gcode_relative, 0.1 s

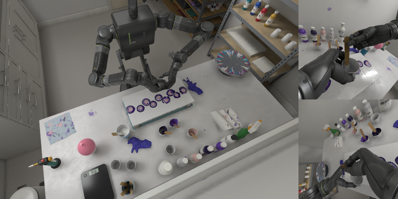R 516 13 303, -22 94 -26, 83 4 -56, 0, tips 15 39 126, 24 51 126, 6 53 126, -10 42 59, -22 41 53. L 472 14 227, -13 -77 -63, -99 17 0, 45, tips 15 -14 124, 21 -75 125, 4 -74 125, -13 -70 122, -28 -71 109. Base. Camera 977 -279 1097, -43 18 -89, 38 92 0

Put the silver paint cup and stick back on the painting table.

T1 M100 (thumb) 0.0 -1.1 0.2
T2 G91 G1 X0.0 Y0.0 Z0.0 A0.0 B0.0 C0.0 S30.1
